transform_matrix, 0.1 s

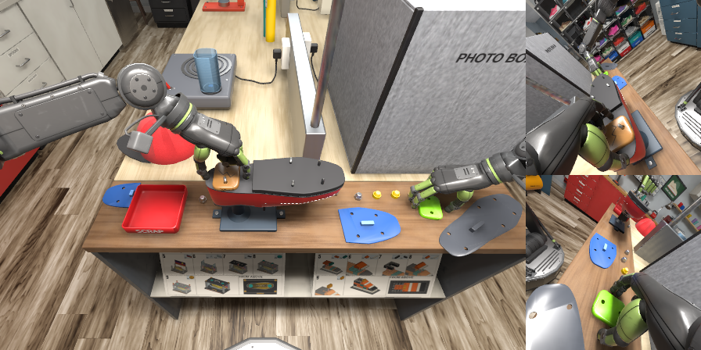R 464 -433 836, 1 4 -100, 21 98 4, 69, tips 15 5 124, 24 88 125, 6 88 125, -10 40 66, -21 39 59. L 443 75 983, -1 -3 -100, 1 100 -3, 46, tips 15 -5 124, 15 -88 126, 6 -43 74, -10 -40 66, -21 -39 60. Base. Head 0 50. Camera 100 -2 1392, 64 0 -77, 0 -100 0
right matrix: -0.977 0.213 0.010 0.464 0.213 0.976 0.038 -0.433 -0.002 0.039 -0.999 0.836; gripper: 0.069; thumb: 0.015 0.005 0.124; index: 0.024 0.088 0.125; middle: 0.006 0.088 0.125; ring: -0.010 0.040 0.066; little: -0.021 0.039 0.059
left matrix: -1.000 0.006 -0.012 0.443 0.006 0.999 -0.033 0.075 0.011 -0.033 -0.999 0.983; gripper: 0.046; thumb: 0.015 -0.005 0.124; index: 0.015 -0.088 0.126; middle: 0.006 -0.043 0.074; ring: -0.010 -0.040 0.066; little: -0.021 -0.039 0.060
base: 0.000 0.000 0.000
head: -0.001 0.872

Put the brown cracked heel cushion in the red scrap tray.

right matrix: -0.977 0.213 0.010 0.463 0.213 0.976 0.038 -0.433 -0.001 0.039 -0.999 0.833; middle: 0.006 0.089 0.125
left matrix: -1.000 0.006 -0.013 0.443 0.006 0.999 -0.037 0.075 0.013 -0.037 -0.999 0.981; gripper: 0.047; thumb: 0.016 -0.004 0.123; little: -0.021 -0.039 0.059
